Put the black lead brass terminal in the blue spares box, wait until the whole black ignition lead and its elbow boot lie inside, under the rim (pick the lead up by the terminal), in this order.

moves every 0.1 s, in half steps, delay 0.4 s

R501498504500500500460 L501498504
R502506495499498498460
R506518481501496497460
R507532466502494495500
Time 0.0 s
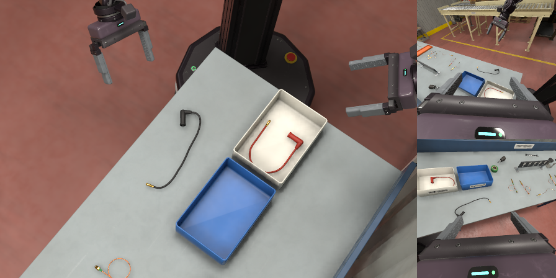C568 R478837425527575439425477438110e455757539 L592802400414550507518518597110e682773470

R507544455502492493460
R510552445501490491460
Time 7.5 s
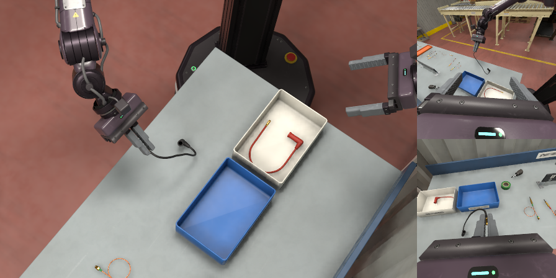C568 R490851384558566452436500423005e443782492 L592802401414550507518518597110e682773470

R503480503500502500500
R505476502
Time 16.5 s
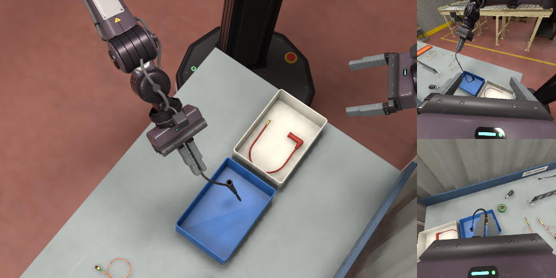C568 R517830363547566441422500437005e450790471 L592802400414550507518518597110e682773470

R498514547503500503500
R498508549503500503500
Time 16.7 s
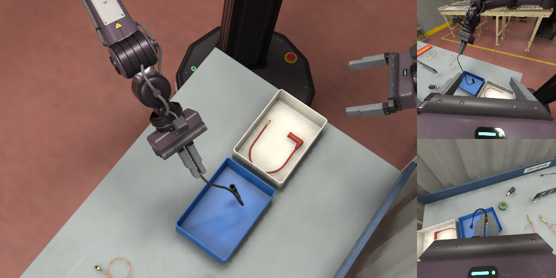C568 R517836364547567442422501437005e450791472 L592802400414550507518518597110e682773470

R500510549503500503500
R499514545503500503500
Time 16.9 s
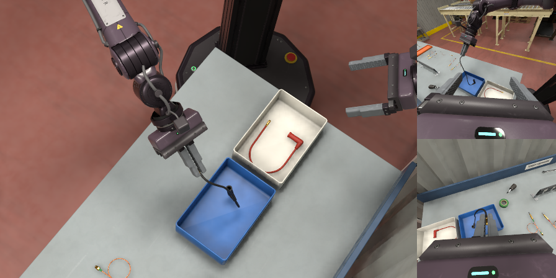C568 R517839368546568443421501438005e449790474 L592802400414550507518518597110e682773470

R499524534505500502500
R501536521506500504500
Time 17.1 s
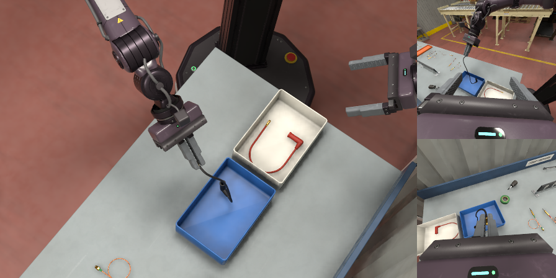C568 R517840373545569443421500438005e447789478 L592802401414550507518518597110e682773471

R502542506506500504500
R504544494506502504500
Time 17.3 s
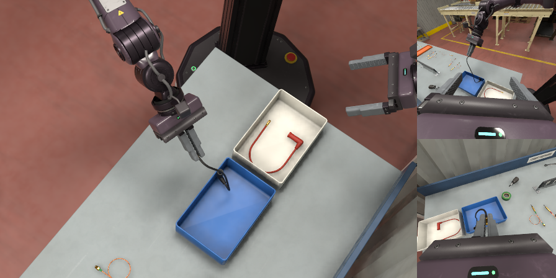C568 R517841378544570444421500438005e446788481 L592802401414550507518518597110e682773470

R507542483506504506500
R510540469506506506500
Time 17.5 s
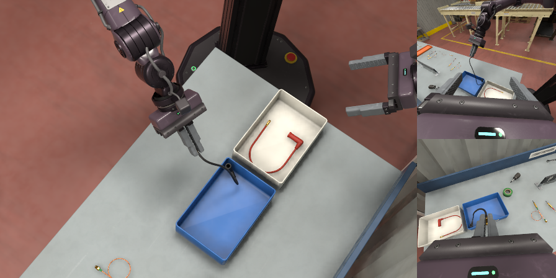C568 R516845380543572446421501438005e446788481 L592802401414550507518518597110e682773470

R511542460508508504500
R511546454508508506500
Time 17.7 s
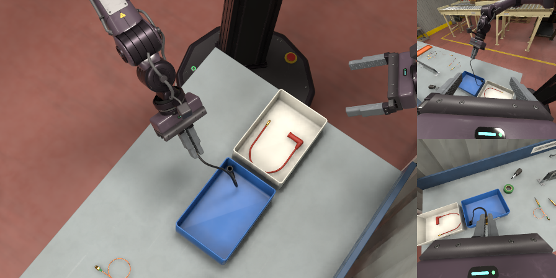C568 R517851379542574447421501439005e447790479 L592802401414550507518518597110e682773470

R512550449507508508500
R514552449508510506500
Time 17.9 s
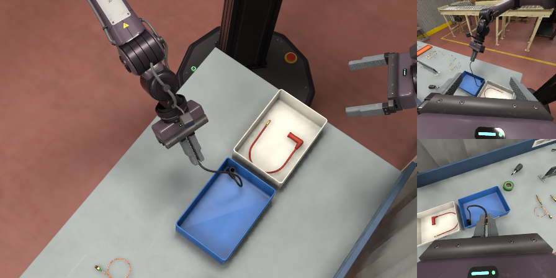C568 R518855376539576448420501440005e449793474 L592802401414550507518518597110e682773470

R514554449508510506500
R513552447506510506500
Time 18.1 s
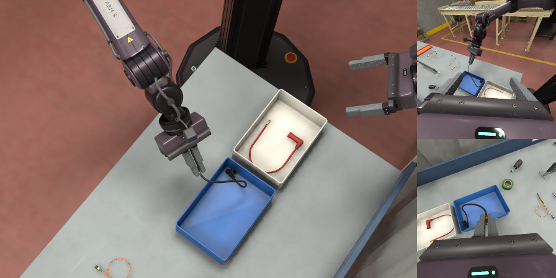C568 R519861370536579450418501443005e453796468 L592802401414550507518518597110e682773470

R513552447507510508500
R512554451509508507500
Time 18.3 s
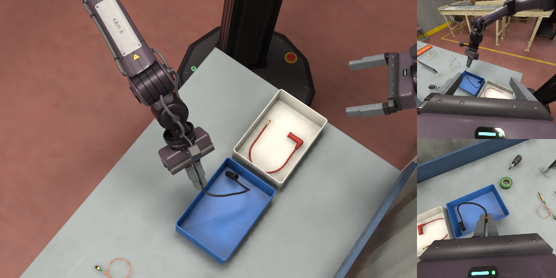C568 R520867364533581451416502446005e458800462 L592802400414550507518518597110e682773470

R514556463508502506500
R514560478506494504500
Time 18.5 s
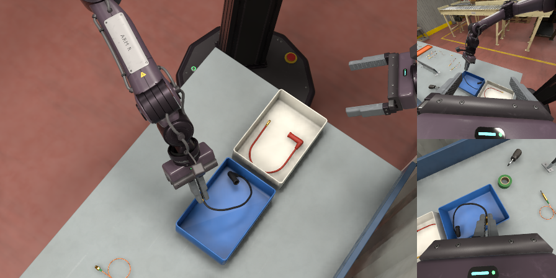C568 R521873358529583453414501449005e464803456 L592802400414550507518518597110e682773471

R510558492503490503500
R509552501503488503500
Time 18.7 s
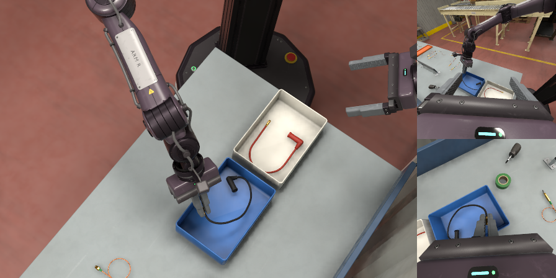C568 R523880352526586455412501452005e472806450 L592802400414550507518518597110e682773471

R508544504503488503500
R508536504503490501500
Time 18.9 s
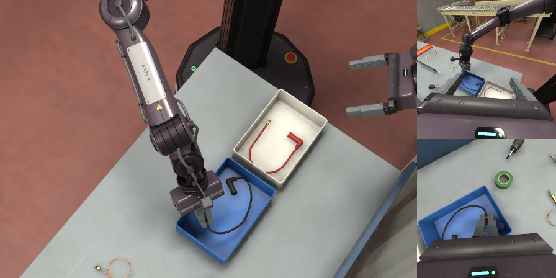C568 R524887349525587458413501450005e478807446 L592802400414550507518518597110e682773471

R506526504501494502500
R504518505501496502500
